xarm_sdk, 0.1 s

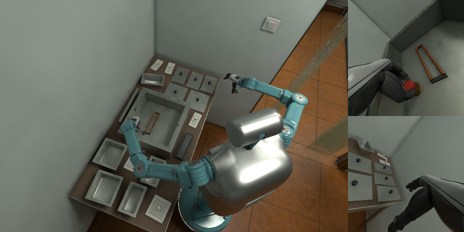R 582 -332 211, 21 0 -98, 98 0 21, 96, tips 15 -12 123, 21 106 124, 4 106 125. L 583 368 63, 2 -1 -100, -87 50 -2, 22, tips 15 -27 124, 21 -65 125, 4 -64 125. Base. Camera -138 517 1426, 44 -27 -86, -41 -91 7
right.set_servo_cartesian([581.7, -331.7, 210.7, 168.1, 0.1, 90.2])
right.set_gripper_position(850)
right.move_thumb(15.0, -12.1, 123.1)
right.move_index(21.2, 105.7, 124.2)
right.move_middle(4.0, 106.3, 125.3)
left.set_servo_cartesian([582.6, 367.8, 63.0, -178.6, 0.3, -119.7])
left.set_gripper_position(197)
left.move_thumb(15.4, -27.3, 124.1)
left.move_index(21.1, -65.5, 125.2)
left.move_middle(4.1, -63.5, 125.1)
base.move(0.0, 0.0, 0.0)

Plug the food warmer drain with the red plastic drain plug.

right.set_servo_cartesian([581.7, -331.4, 210.5, 168.1, 0.1, 90.2])
right.move_thumb(15.0, -12.0, 123.1)
right.move_index(21.2, 105.6, 124.3)
left.set_servo_cartesian([583.5, 368.1, 59.0, -178.6, 0.3, -119.8])
left.set_gripper_position(65)
left.move_thumb(17.3, -42.4, 120.0)
left.move_index(20.4, -54.8, 122.2)
left.move_middle(4.4, -58.5, 123.1)
base.move(0.1, -0.2, 0.0)
